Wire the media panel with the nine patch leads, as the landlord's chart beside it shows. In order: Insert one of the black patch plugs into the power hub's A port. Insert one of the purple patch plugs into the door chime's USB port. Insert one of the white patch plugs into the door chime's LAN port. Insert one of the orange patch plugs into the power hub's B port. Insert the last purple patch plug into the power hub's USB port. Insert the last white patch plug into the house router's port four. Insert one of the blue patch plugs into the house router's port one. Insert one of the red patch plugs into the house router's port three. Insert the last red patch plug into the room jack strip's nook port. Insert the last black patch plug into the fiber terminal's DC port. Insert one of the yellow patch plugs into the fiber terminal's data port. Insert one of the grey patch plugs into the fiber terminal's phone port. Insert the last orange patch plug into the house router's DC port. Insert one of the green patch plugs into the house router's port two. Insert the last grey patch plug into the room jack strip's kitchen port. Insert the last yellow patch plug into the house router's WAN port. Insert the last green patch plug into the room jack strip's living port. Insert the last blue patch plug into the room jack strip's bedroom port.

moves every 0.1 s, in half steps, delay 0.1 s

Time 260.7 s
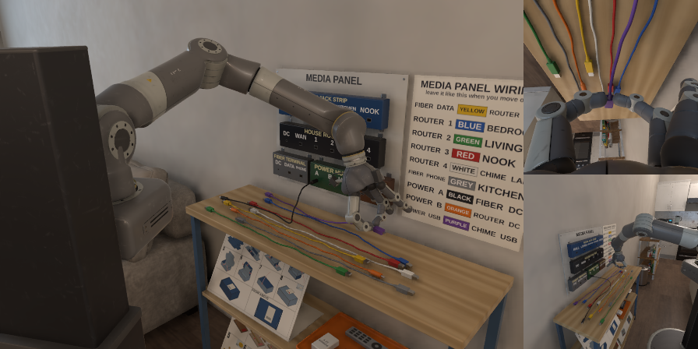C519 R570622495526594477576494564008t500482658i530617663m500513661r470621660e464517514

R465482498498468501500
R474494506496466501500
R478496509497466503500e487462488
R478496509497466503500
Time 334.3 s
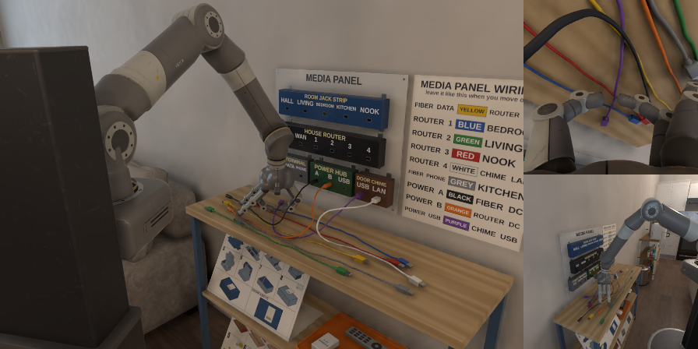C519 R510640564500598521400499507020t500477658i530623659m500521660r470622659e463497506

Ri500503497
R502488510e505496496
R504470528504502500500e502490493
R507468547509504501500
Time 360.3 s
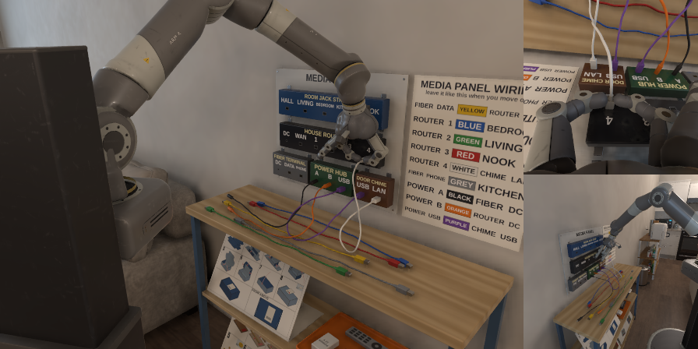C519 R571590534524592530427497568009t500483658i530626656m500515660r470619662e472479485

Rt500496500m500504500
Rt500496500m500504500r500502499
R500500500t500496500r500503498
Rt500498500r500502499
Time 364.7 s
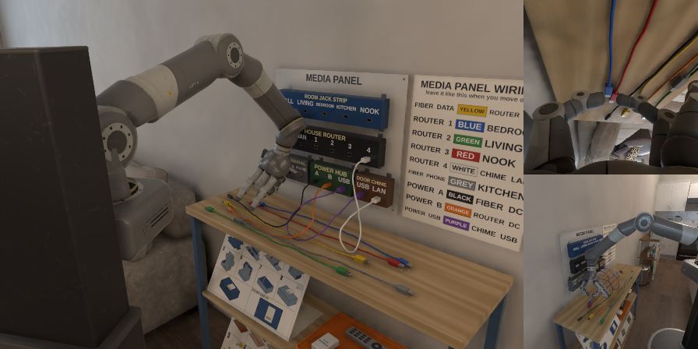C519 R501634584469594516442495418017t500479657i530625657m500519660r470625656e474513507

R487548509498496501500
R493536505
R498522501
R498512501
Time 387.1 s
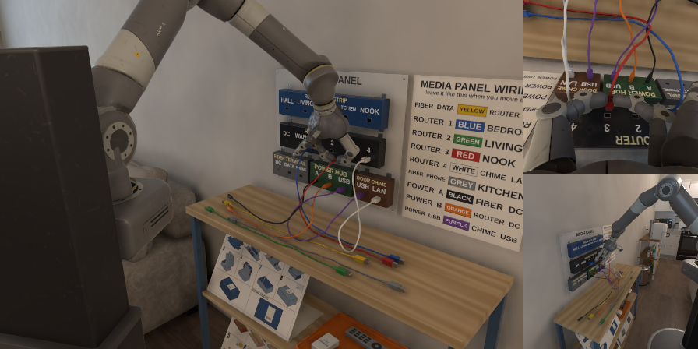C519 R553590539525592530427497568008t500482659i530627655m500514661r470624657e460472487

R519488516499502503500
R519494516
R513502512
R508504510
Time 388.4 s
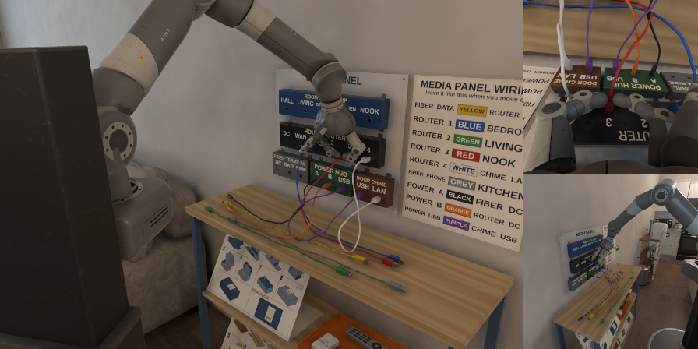C519 R558590544524592530427497569008t500482658i530627655m500514661r470624657e463477490

R511498513
R514498514
R515500516r500504496
R515500516
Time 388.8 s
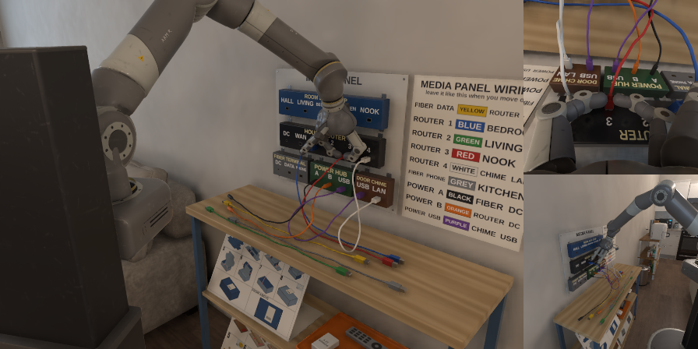C519 R559590545524593530427497568009t500482658i530627655m500514661r470624657e463478491

R511500513
hold
hold
R507500506t500495500i500498502m500507500r500500499
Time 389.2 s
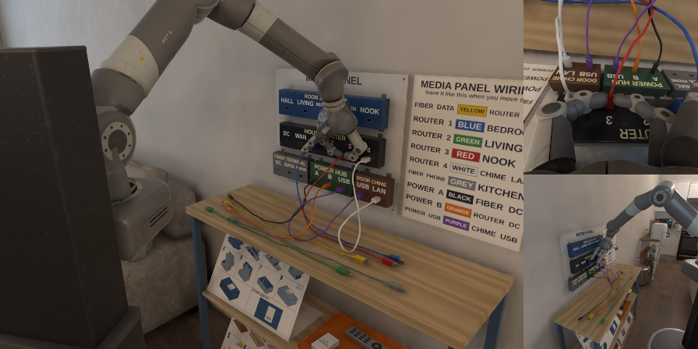C519 R560590546524593529427497569009t500482658i530627655m500514660r470626656e464479491

R503500501t500494500m500508499
R500500500t500493500m500509500r500501499
Rt500496500m500504500r500497503
Rt500499500m500499500
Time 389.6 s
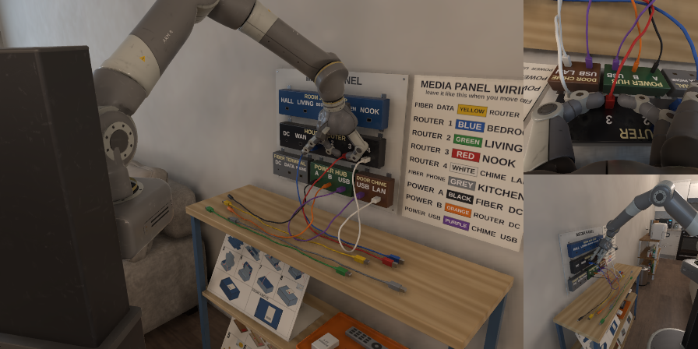C519 R560590546524592530427497568022t500477658i530625657m500522660r470622659e463479491

Rt500501500m500498500r500504497
hold
hold
R486464486t500501500m500498499r500501499e484472480
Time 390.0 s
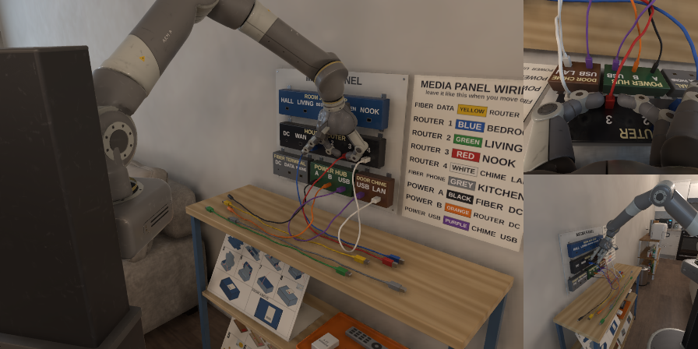C519 R560590546524592530427497569020t500477658i530625657m500521660r470624658e463479491

R471430468500502500500t500505498i500497502m500492496r500496504e462448463
R457434444500510500500t500509496i500494505m500485493r500493506e448442460
R452464426498520501500t500501501i500501499m500501502r500501499e445448463
R458486420499528503500t500498502e448456466
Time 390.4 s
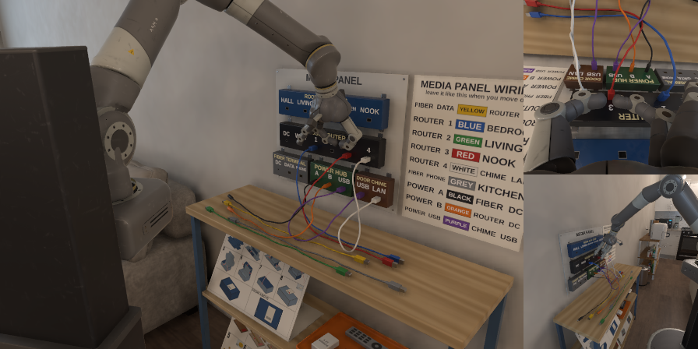C519 R553578537526592529431497572005t500483655i530621660m500511655r470620661e456470485

R462496414499534503500e452464471
R464500413498536501500m500503501e453470473
R463500416498536501500
R463500416499534503500
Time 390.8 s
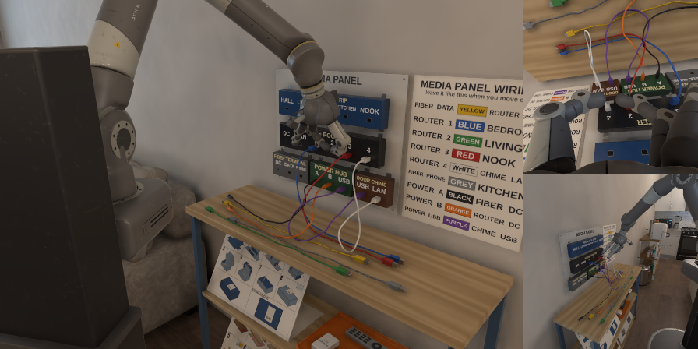C519 R545577518532592522451496587016t500480658i530624657m500518660r470625657e446461477

R465500415499534503500
R465502415499536503500
R466502419499536503500
R475506424498536501500
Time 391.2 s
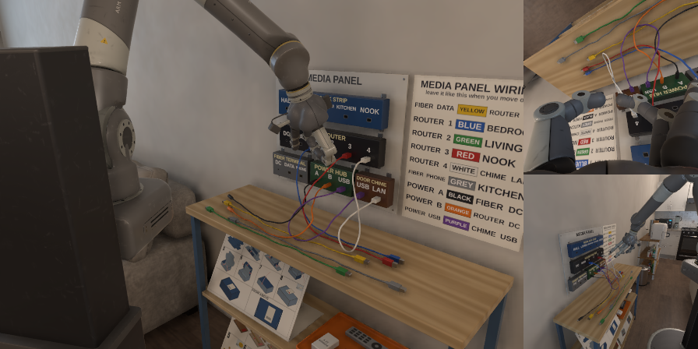C519 R537577499535593514476495597016t500480658i530624657m500519660r470625657e436456471

R485514433496534501500e482502509
R503526452496534501500
R522536468499536503500
R542548488501536502500
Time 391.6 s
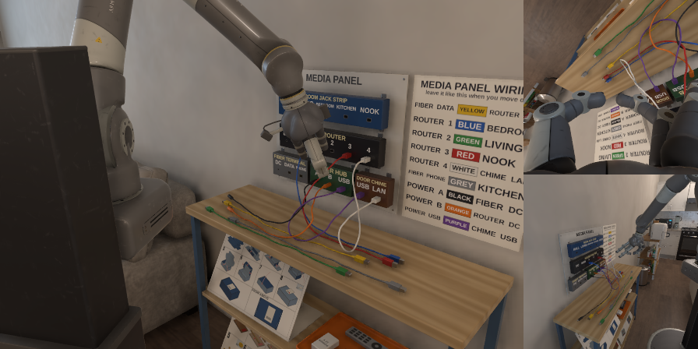C519 R536581486536593504502495600016t500480658i530624657m500519660r470625657e433456472

R556556500500534500500
R562560506498534501500
R564562512500534500500
R565564513502532499500e564578561
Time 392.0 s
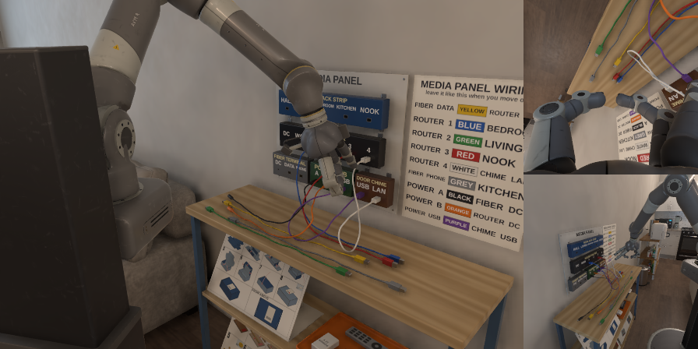C519 R548594485534594493529496595016t500480658i530624657m500519660r470625657e443469490

R567564513502532499500e564580550
R569564512502534499500e561586547
R567564513502534499500e560590539
R564568512502532499500
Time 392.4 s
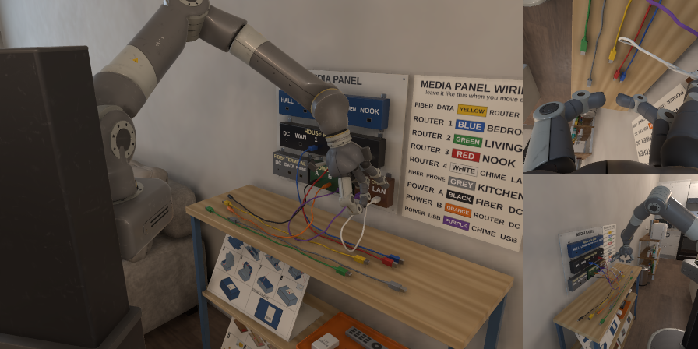C519 R563609488531594485554496584016t500480658i530624657m500519660r470625657e456488503

R560574511502530499500
R545582511502522499500
R528586506501512497500
R514564503
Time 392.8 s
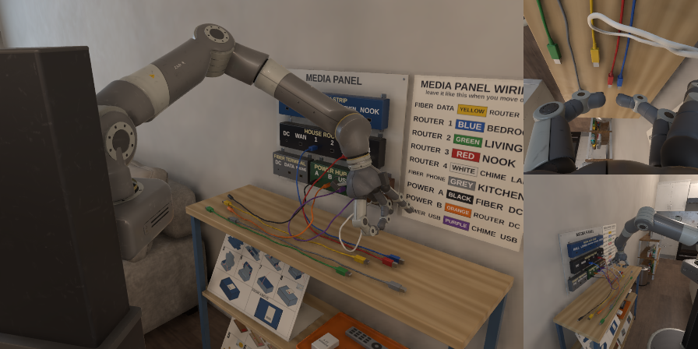C519 R574626490527594479570496572016t500480658i530624657m500519660r470625657e469509509

R503536501501500497500
R498514501
R501506502
R501502502
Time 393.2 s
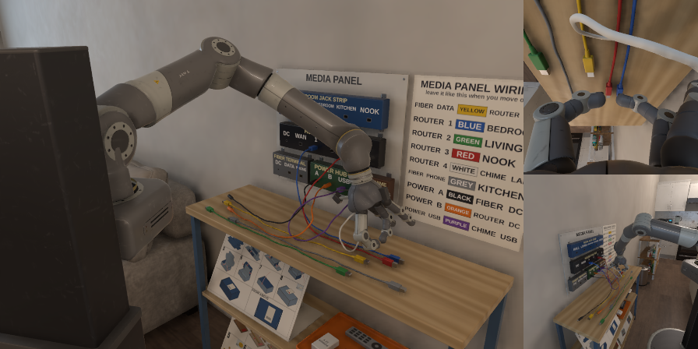C519 R575634490528594479570495571016t500480658i530624657m500519660r470625657e472517510

hold
hold
hold
R500534500500496500500t500498500m500501500e514514497
R501564497500494500500e522530496
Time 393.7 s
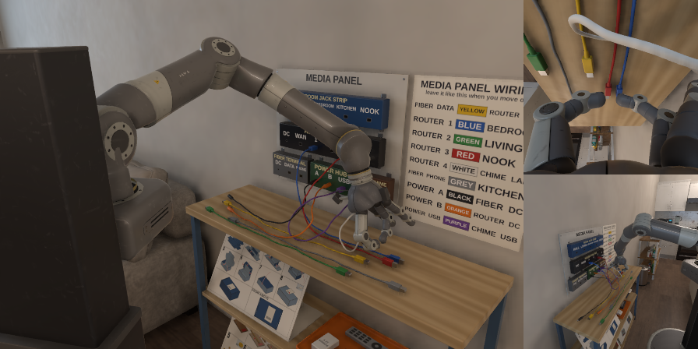C519 R575635490528594480570494571016t500480658i530624657m500519660r470625657e472517510

R507552491m500501500
R514522486
R508508488
R505508496
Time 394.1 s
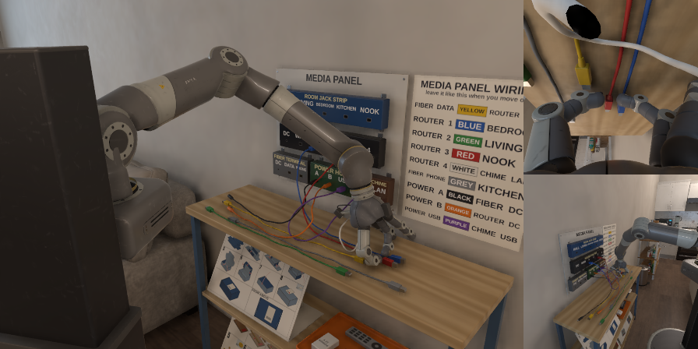C519 R577644488528594480568495573018t500478658i530624657m500519660r470625657e476522509

R501506502
R500504500m500502501
R499504498
Rm500503502
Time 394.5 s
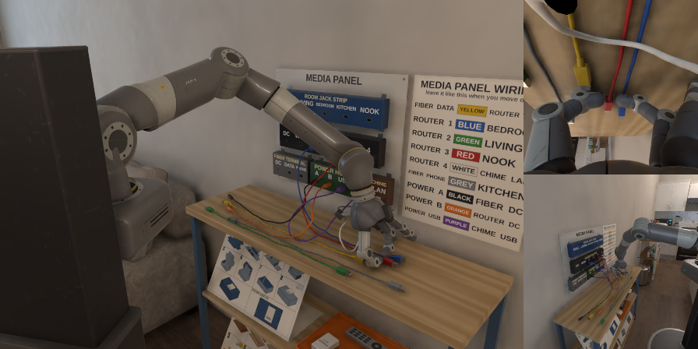C519 R577645488529594480568494573018t500478658i530624657m500519659r470625657e477523509

hold
hold
Rt500505500m500497501
hold
Rt500505500m500496501
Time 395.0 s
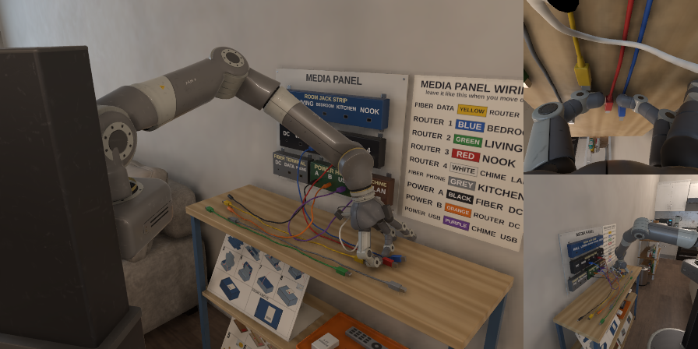C519 R577645488529594481568494573017t500479658i530624657m500519659r470625657e477523509

Rt500504500m500497501
Rm500496501
Rt500498500m500495500
Rt500504498i500498502m500491496r500497503
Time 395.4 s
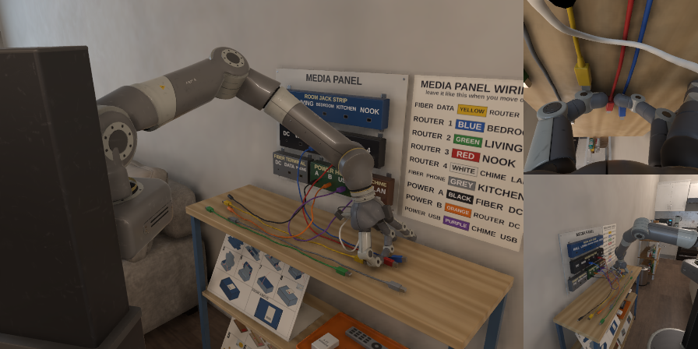C519 R577645488528594480568494573008t500484658i530624657m500515660r470625657e477523508

Rt500511494i500494505m500483490r500493506
Rt500516491i500493506m500477485r500493506
R500502500i500492506r500492506
R500498500t500516490i500492506m500476484r500492506
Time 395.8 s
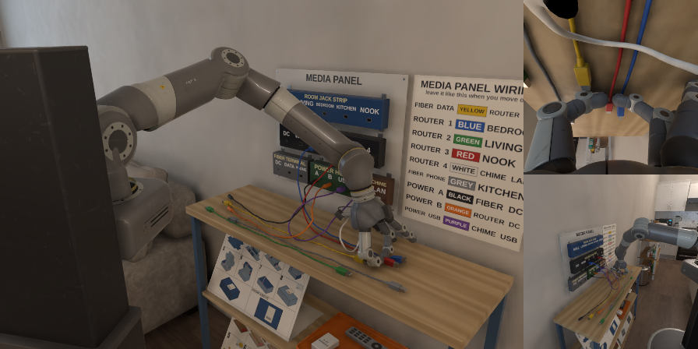C519 R577645488529594481568494573006t500484658i530621660m500513660r470619662e477523508

R499488498t500517490i500492506r500492506
R499480498i500492506r500492505
R500476500i500492505r500492505
R500474500i500492505r500492505
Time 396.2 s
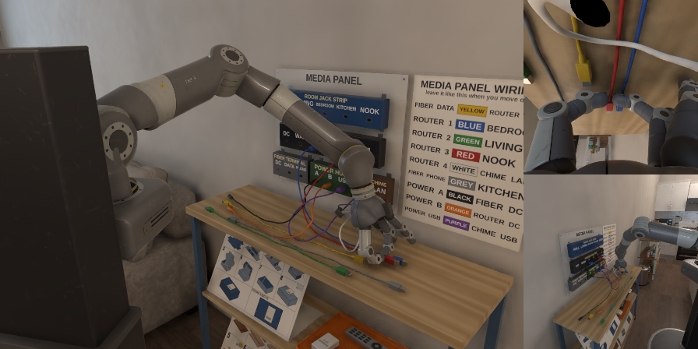C519 R577642488529594481568494573005t500484659i530614666m500513660r470610669e477521508

R499476498i500492505m500475483r500492504
R500482500i500492505
R500490500i500492505r500496502
Ri500493503r500495502
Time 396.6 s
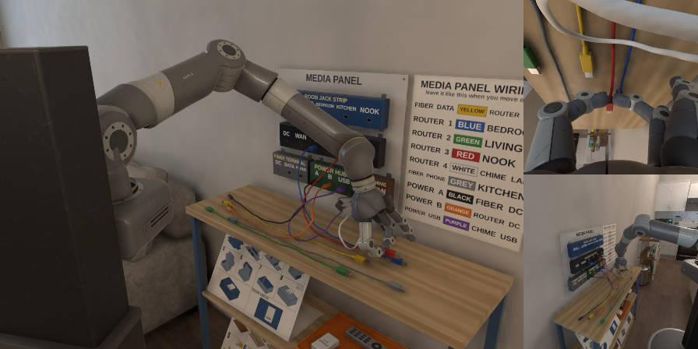C519 R577637488528594480568495573005t500485659i530604672m500513660r470599674e475518508

R500500500
hold
Ri500515492r500515492
Ri500515492r500515492
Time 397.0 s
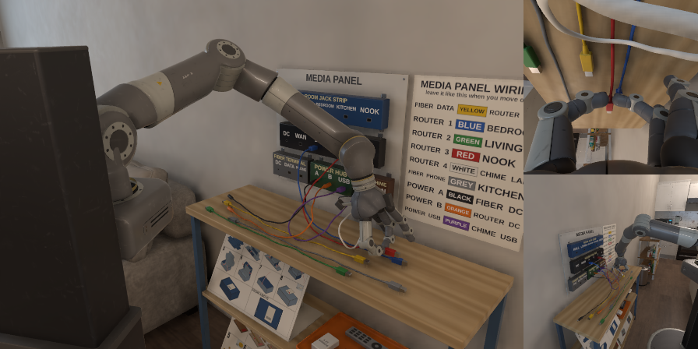C519 R577637488528594480568495573005t500485659i530596675m500513660r470595676e475518508

Ri500514491r500515491
Ri500514490r500514490
Ri500513490r500514490
Ri500511491r500511491
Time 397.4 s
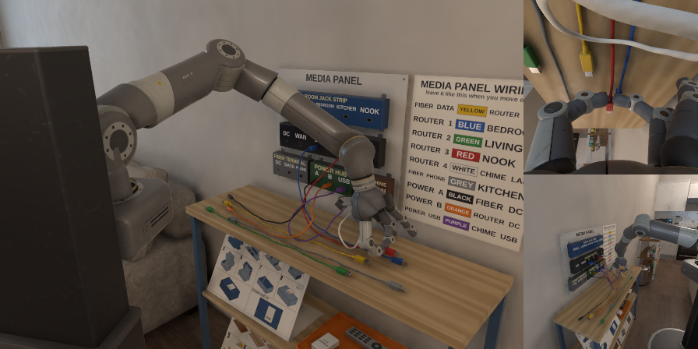C519 R577637488528594480568495573005t500485659i530615665m500513660r470614666e475518508

Rr500507494
Ri500505495r500504496
hold
hold
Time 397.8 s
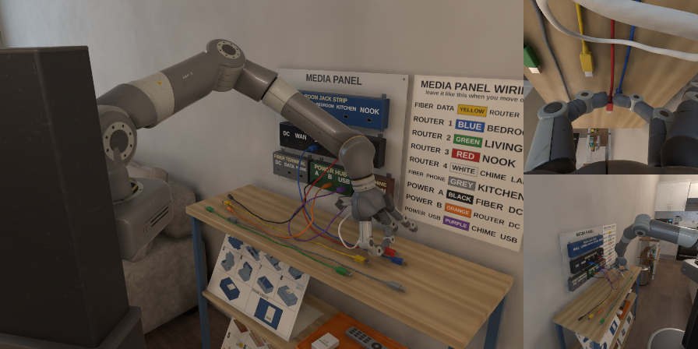C519 R577637488528594480568495573005t500485659i530626656m500513660r470623658e475518508

R502492471500504500500
R506488444500508500500
R508500432500512500500
R506520438500512500500e530500478
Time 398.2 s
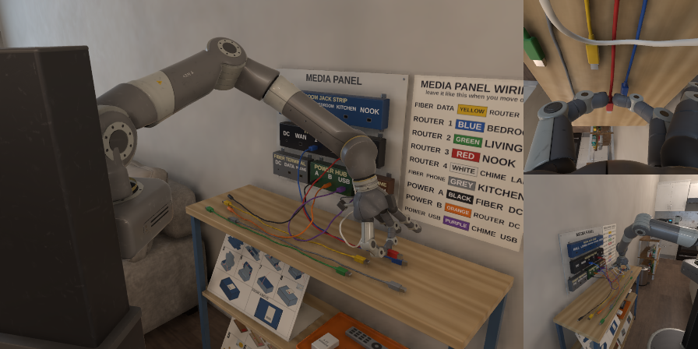C519 R578636482528594479571495571005t500485659i530625657m500513660r470625657e477517507

R503538463e530512482
R501542487e518526495
R500528500500500500500e507522502
Re503508501
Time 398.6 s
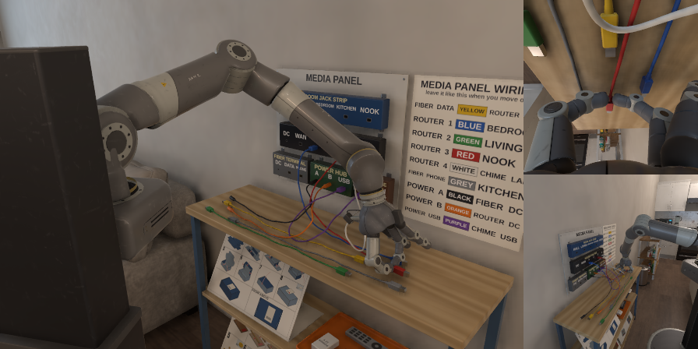C519 R579643473526594478574495567005t500485659i530625657m500513660r470625657e482520504

R499500498
hold
hold
Rt500513492i500503497m500480488
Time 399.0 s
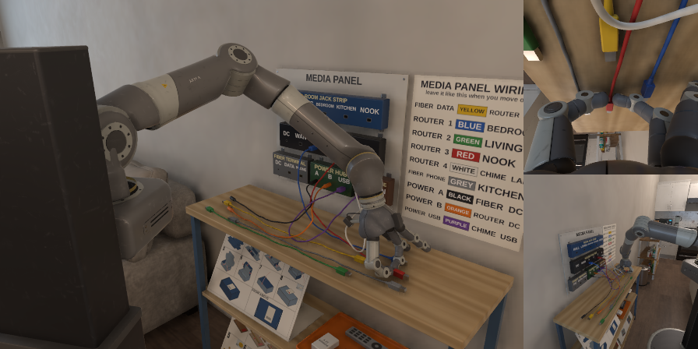C519 R579644473527594478574495567005t500485659i530624657m500513660r470625657e482520504

Rt500504498i500501499m500493497r500501499
Rt500499500i500501500m500501500r500501500
Rt500498500m500502500
Rt500496500m500504500
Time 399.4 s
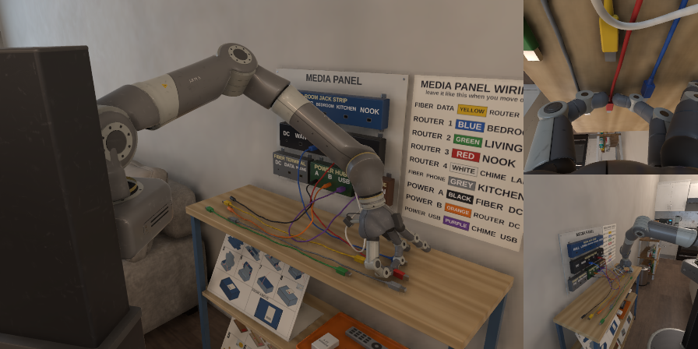C519 R579644473527594478574495567006t500484659i530624658m500513661r470624658e482520504

Rt500495500m500505500
Rt500492500m500508500
Rt500494499
hold
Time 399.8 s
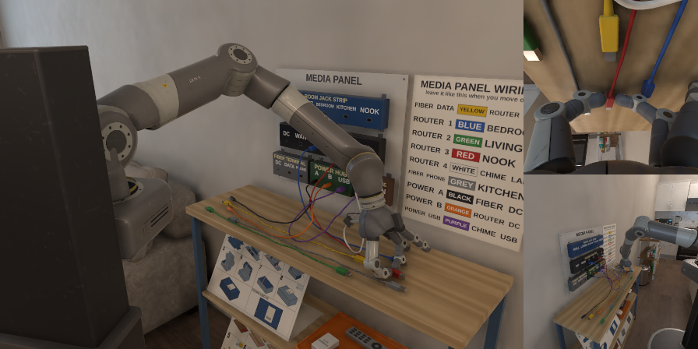C519 R579644473527594478574495567016t500479659i530625657m500519661r470624657e482520504

hold
hold
hold
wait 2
R500496500
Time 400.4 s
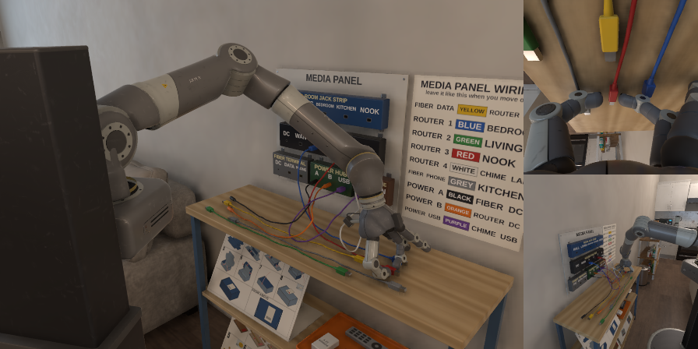C519 R579644473527594478574495567024t500476658i530625657m500522661r470624657e482520504

R497472503500496500500
R494450507500494500500
R494452507500494500500
R493472505500494500500
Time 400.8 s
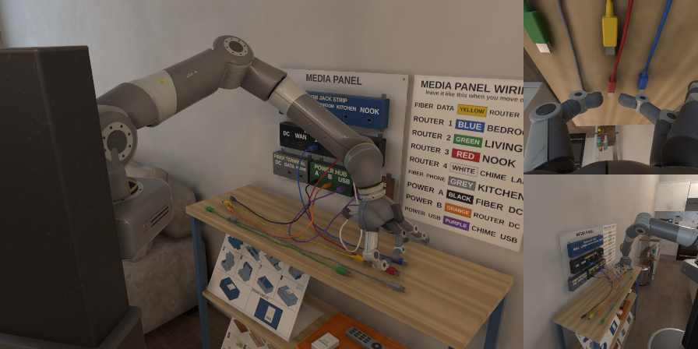C519 R578637474528594479572494569024t500476658i530625657m500523661r470624657e480516504

R497486503500496500500
R499492503
R501496502501498502500
R500500500
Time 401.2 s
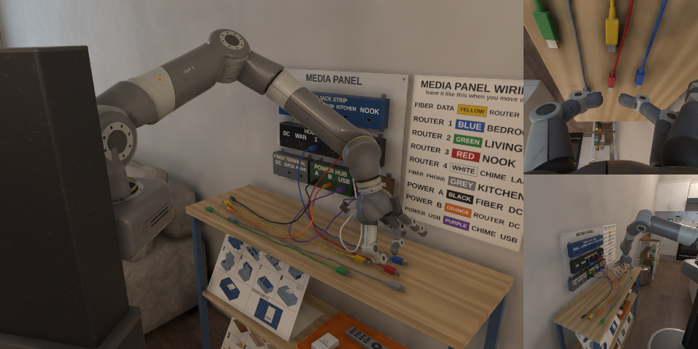C519 R577634475528594480570494571024t500476658i530625657m500523661r470624657e478512504

R499500498500500500500
hold
hold
hold
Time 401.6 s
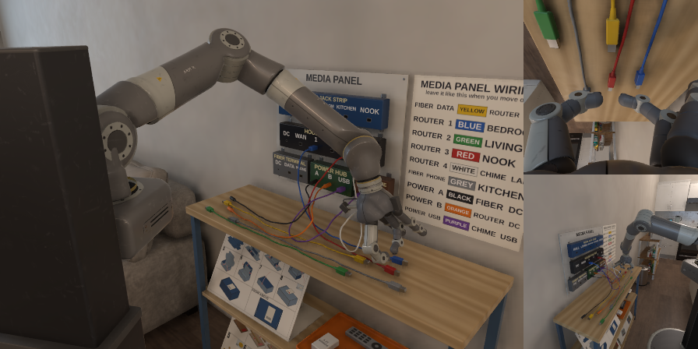C519 R577634475528594480570494571024t500476658i530625657m500523661r470624657e479512504

R491500516500504500500t500504500m500496499
R484500530498506501500t500505499i500498502m500494497r500499501
R486500529t500503500i500500501m500497499r500500499
R489500517500502500500t500504499i500498502m500494498r500499501
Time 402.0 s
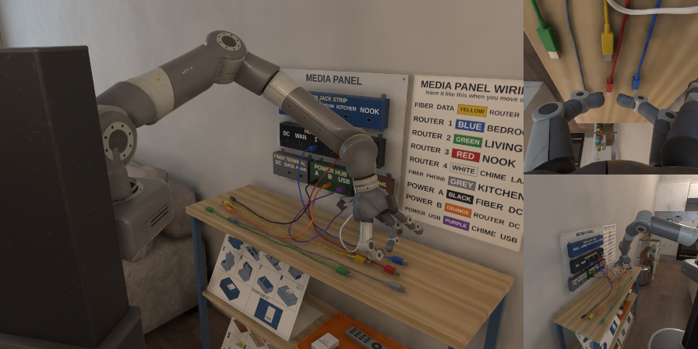C519 R575634479527594479572495569017t500479657i530624657m500518659r470624658e476513506

R494500507500502500500t500500501i500500499m500500501r500501499
R497500503t500502499i500499501m500495499r500501499
Rt500499501i500503497m500502502r500503497
hold
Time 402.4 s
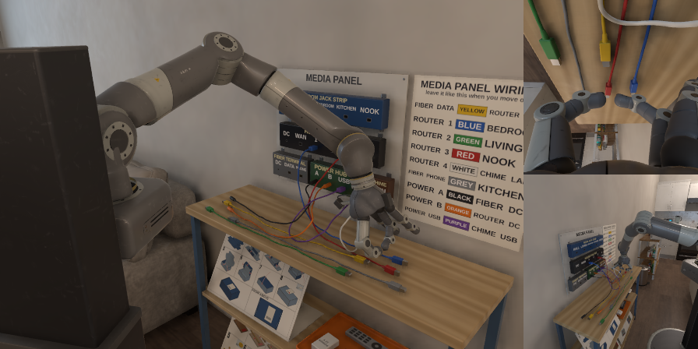C519 R574634481527594478572495569012t500480657i530621660m500515659r470621660e474514508

Rm500503501r500504496
Rt500499500i500504496r500504496
Rm500501500
Rr500503497
R502502499t500498500m500502500
R508512493501502497500
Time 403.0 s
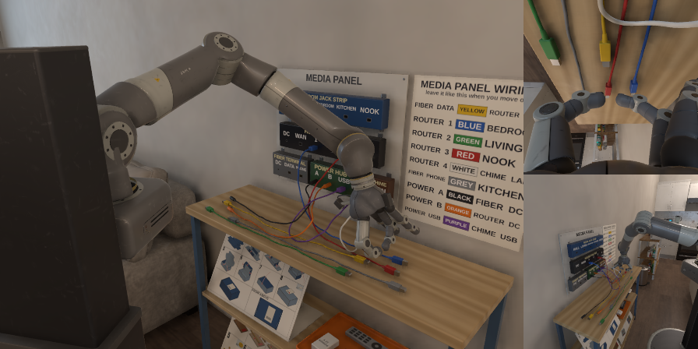C519 R574634481527594478572495569016t500479658i530622659m500518660r470621660e474514508

R513524484503506497500m500502500r500503497
R515530479503506497500
R516530481503504497500
R508530488501504497500r500503497
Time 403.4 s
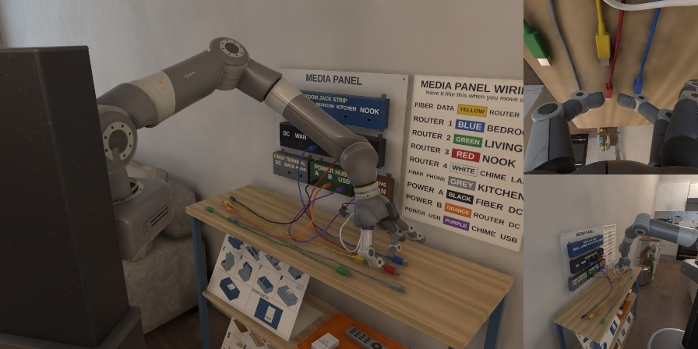C519 R577639477528594479575492566020t500478658i530622659m500520660r470620661e477517507

R498530490500504500500e513514495
R484520487500508500500r500503497
R476504477502514499500r500503497
R477490479500512500500r500506494
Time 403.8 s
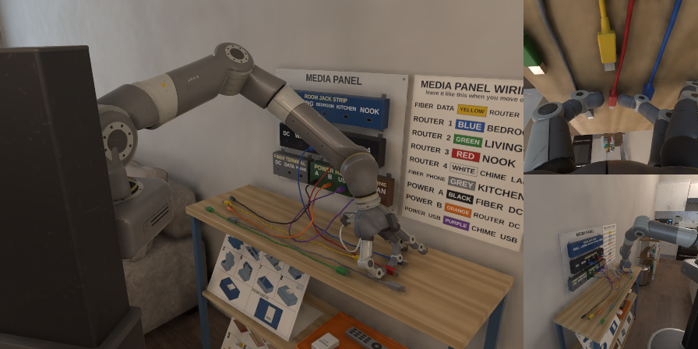C519 R576645474527594478578492562020t500478658i530622659m500521660r470618663e480520506

R485480489500508500500
R492472501
R493468509499498503500
R489468517497494503500
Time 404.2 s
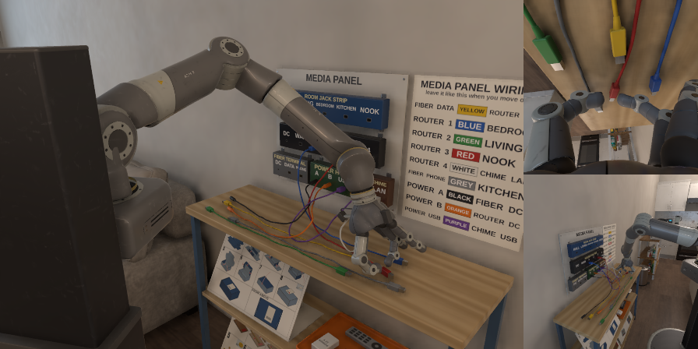C519 R573640473526594477581492558020t500477658i530622659m500521660r470619662e477517507

R487472522497492503500
R489480517
R495490508498498501500
R497494503
